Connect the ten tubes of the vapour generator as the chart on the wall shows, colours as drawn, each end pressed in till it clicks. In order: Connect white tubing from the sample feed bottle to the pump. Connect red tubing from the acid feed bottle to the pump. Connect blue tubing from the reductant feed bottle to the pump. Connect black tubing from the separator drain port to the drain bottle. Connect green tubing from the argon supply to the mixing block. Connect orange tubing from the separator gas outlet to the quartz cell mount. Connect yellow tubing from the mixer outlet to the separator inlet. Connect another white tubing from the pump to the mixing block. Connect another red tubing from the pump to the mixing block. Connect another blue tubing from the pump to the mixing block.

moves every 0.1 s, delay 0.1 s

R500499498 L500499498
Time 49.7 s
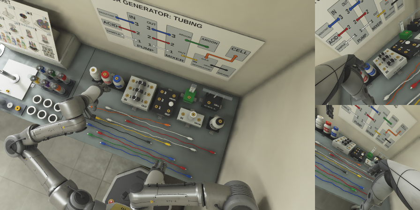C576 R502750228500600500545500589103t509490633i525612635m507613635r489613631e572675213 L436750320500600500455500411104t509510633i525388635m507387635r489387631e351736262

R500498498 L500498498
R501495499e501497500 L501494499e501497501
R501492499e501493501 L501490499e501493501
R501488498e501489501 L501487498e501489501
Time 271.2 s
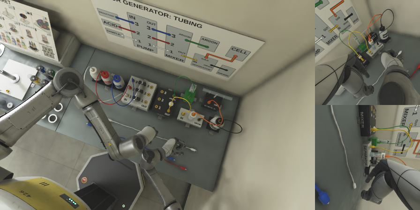C576 R542789258577558472534500594013t515530634i517572636m507547580r489543571e530728174 L486761271482598488445479419014t515471634i516428636m507453580r489456572e425668316

L390481546525494535500e515439496
L399469548526494532500e511448494
L414462544524495528500e508457493
L431461537521496523500e507465492
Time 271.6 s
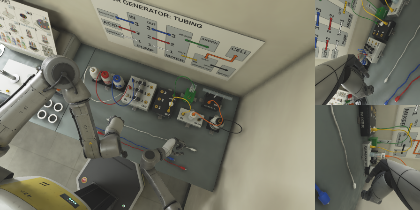C576 R542789258577558472534500594013t515530634i517572636m507547580r489543571e530728174 L439751291439578516460488409014t515471634i516428636m507453580r489456572e429645315

L450466527516496518500e505474493
L469475516511497512500e504485494
L485488507506499507500e504494496
L494496501
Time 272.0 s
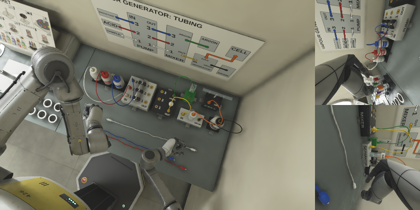C576 R542789258577558472534500594013t515530634i517572636m507547580r489543571e530728174 L420738302424559527466500406014t515471634i516428636m507453580r489456572e430637313

hold
hold
hold
hold
hold
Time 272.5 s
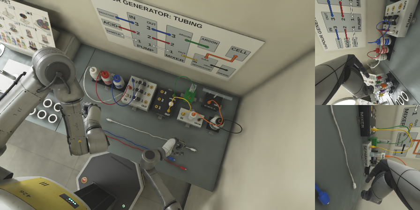C576 R542789258577558472534500594013t515530634i517572636m507547580r489543571e530728174 L419738302423557528466500406014t515471634i516428636m507453580r489456572e430637313

L499501499
hold
hold
hold
B501496500
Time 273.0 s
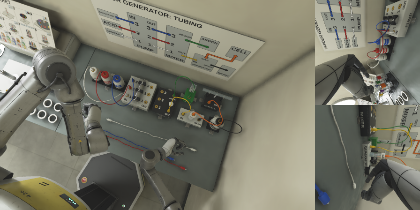C576 R542789258577558472534500594013t515530634i517572636m507547580r489543571e530728174 L419738302423557528466500406014t515471634i516428636m507453580r489456572e431637313

B504485501
B507472502
B509465503
B508467503
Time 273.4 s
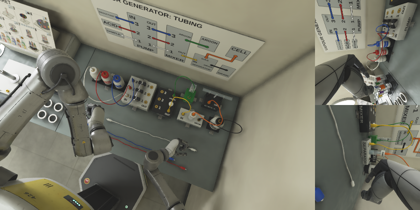C576 R551789256577557473533500594013t515530634i517572636m507547580r489543571e540728172 L428738299423557527467500406014t515471634i516428636m507453580r489456572e440637310

L501499498 B505479501
hold
hold
hold
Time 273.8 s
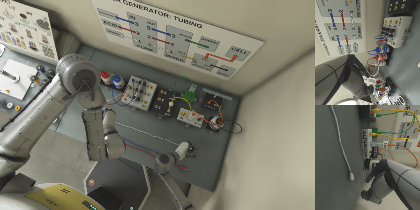C576 R557789254577558473533500594013t515530634i517572636m507547580r489543571e545729171 L434738297422557527467500406014t515471634i516428636m507453580r489456572e445637309

hold
hold
hold
hold
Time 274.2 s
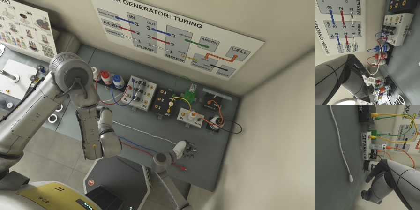C576 R557790254577558473533500594013t515530634i517572636m507547580r489543571e545728171 L434738298422557527467500406014t515471634i516428636m507453580r489456572e445637308

hold
hold
hold
R500501499 L499516499
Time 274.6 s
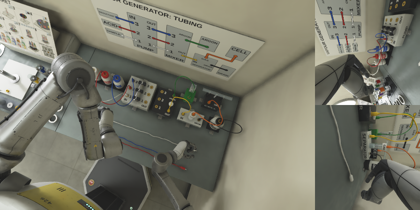C576 R557789254577557473533500594013t515530634i517572636m507547580r489543571e545728171 L433738298423557527467500406014t515471634i516428636m507453580r489456572e445637309

R501503499 L501533499
R499504500 L500543500
R498504500 L498547500
R497504500 L497549500
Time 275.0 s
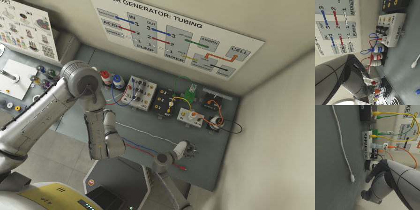C576 R557791254577558473533500594013t515530634i517572636m507547580r489543571e545729171 L434755298422556527467500406014t515471634i516428636m507453580r489456572e447654308

R497504500 L498549499e495549498
R498504500 L498549499e487552501
R498504500 L498549499e487550498
R498504500 L498547500e482549498
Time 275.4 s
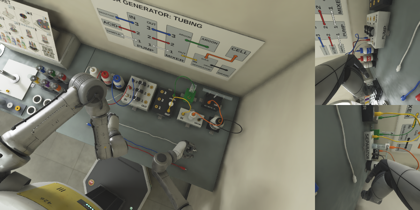C576 R557793254577558473533500594013t515530634i517572636m507547580r489543571e544730171 L433777298422556527467500406014t515471634i516428636m507453580r489456572e444675306

R498504499 L498545500e482545496
R498503499 L498539500e480541496
R499502500 L499531500e483533496
R499501500 L499517500
